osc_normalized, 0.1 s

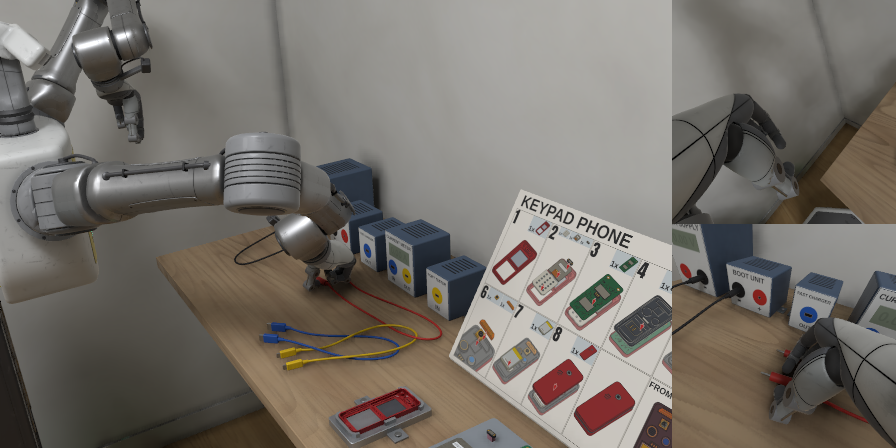R 542 -195 3, -7 43 -90, 99 16 0, 9, tips 17 32 121, 18 69 123, 7 47 80, -11 43 72. L 287 129 292, 5 -7 -100, -35 -93 4, 10, tips 17 -32 122, 18 -69 123, 7 -47 80, -11 -43 71. Base. Camera 4 -1395 670, 40 83 -38, 88 -46 -8

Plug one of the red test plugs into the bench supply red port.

[0.000, 0.000, 0.000, 0.000, 0.000, 0.000, 0.98, 0.000, 0.054, -0.019, 0.006, -0.044, -0.019, 0.002, -0.001, -0.015, 0.000, 0.000, -0.006, 0.000, 0.000, 0.000, 0.000, 0.000, 0.000, 0.81, 0.000, 0.000, 0.000, 0.000, 0.000, 0.000, 0.000, 0.000, 0.000, 0.000, 0.000, 0.000, 0.000, 0.000, 0.000]
